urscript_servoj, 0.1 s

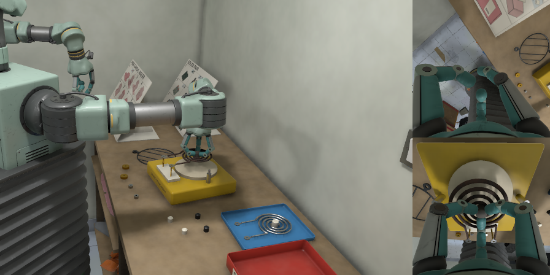R joints 92 45 -99 86 -119 100 -18, 554 -299 115, 0 0 -100, -89 -46 0, 15, tips 0 -15 132, 14 8 132, -13 8 132. L joints 105 44 -95 107 -123 102 -14, 536 216 239, 26 0 -97, 68 -71 18, 10, tips 0 -1 147, 16 -9 108, -17 -9 108. Torso joints 357. Base. Camera -585 -945 756, 81 44 -40, 50 -86 8
servoj([1.6097, 0.7865, -1.7246, 1.4981, -2.0763, 1.7391, -0.3066]) # right
rq_move(228) # right
set_thumb([0.000, -0.015, 0.132]) # right
set_index([0.014, 0.008, 0.132]) # right
set_middle([-0.013, 0.008, 0.132]) # right
servoj([1.8399, 0.7676, -1.6655, 1.8595, -2.1475, 1.7858, -0.2466]) # left
rq_move(238) # left
set_thumb([0.000, -0.001, 0.147]) # left
set_index([0.016, -0.009, 0.108]) # left
set_middle([-0.017, -0.009, 0.108]) # left
set_torso([0.357])
set_base([0.000, 0.000, 0.0000])

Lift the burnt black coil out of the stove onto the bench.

servoj([1.6249, 0.7867, -1.7262, 1.4981, -2.0711, 1.7538, -0.3158]) # right
rq_move(255) # right
set_thumb([0.000, -0.004, 0.124]) # right
set_index([-0.002, -0.002, 0.118]) # right
set_middle([0.003, -0.002, 0.119]) # right
set_index([0.016, -0.010, 0.109]) # left
set_base([0.000, 0.000, -0.0002])
